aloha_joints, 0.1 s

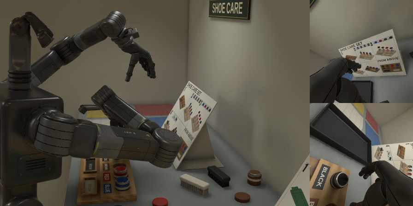R joints 77 13 -71 118 40 -100 45, 420 46 106, 17 -20 -97, 77 64 0, 66, tips 15 6 125, 23 87 125, 6 88 126, -10 40 66, -21 39 60. L joints 122 18 -76 92 81 -101 72, 481 14 353, 0 0 -100, -100 0 0, 96, tips 15 12 123, 21 -106 124, 4 -106 125, -13 -107 122, -28 -104 102. Torso joints 234. Base. Camera -312 -1056 602, 61 75 -25, 78 -63 0
[2.137, 0.310, -1.323, 1.602, 1.406, -1.767, 1.254, 1.00, 0.015, 0.012, 0.123, 0.021, -0.106, 0.124, 0.004, -0.106, 0.125, -0.013, -0.107, 0.122, -0.028, -0.104, 0.102, 1.345, 0.220, -1.240, 2.059, 0.706, -1.744, 0.783, 0.69, 0.015, 0.006, 0.125, 0.023, 0.087, 0.125, 0.006, 0.088, 0.126, -0.010, 0.040, 0.066, -0.021, 0.039, 0.060, 0.234, 0.000, 0.000, 0.000]

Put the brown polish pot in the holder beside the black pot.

[2.136, 0.311, -1.324, 1.602, 1.406, -1.767, 1.255, 1.00, 0.015, 0.012, 0.123, 0.021, -0.106, 0.124, 0.004, -0.106, 0.125, -0.013, -0.107, 0.122, -0.028, -0.104, 0.102, 1.325, 0.373, -1.191, 2.125, 0.749, -1.696, 0.711, 0.69, 0.015, 0.006, 0.125, 0.023, 0.087, 0.125, 0.006, 0.088, 0.126, -0.010, 0.040, 0.066, -0.021, 0.039, 0.060, 0.234, 0.000, 0.000, 0.000]
